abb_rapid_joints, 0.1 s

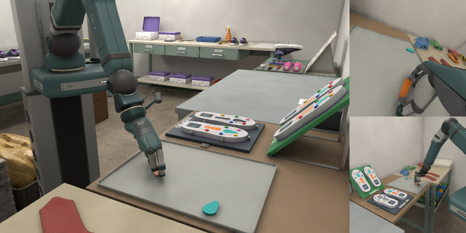R joints 1 42 110 -8 19, 627 17 10, 1 20 -98, 96 -28 -5, 36, tips 15 12 112, 15 82 113, 6 44 74. Torso joints 624. Camera 1171 -352 388, -74 58 -34, 62 79 0
MoveAbsJ [0.9,42.2,110.3,-8.2,19.5], vmax, fine, tool0;
g_MoveTo 35.7;
Set_thumb [15.1,12.1,111.7];
Set_index [14.8,82.1,112.7];
Set_middle [6.1,43.6,73.9];
Set_torso [624.1];

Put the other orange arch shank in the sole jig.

MoveAbsJ [0.9,43.2,110.0,-8.9,19.5], vmax, fine, tool0;
g_MoveTo 35.9;
Set_thumb [15.0,12.0,111.7];
Set_index [14.7,82.2,112.6];
Set_middle [6.1,43.6,74.0];
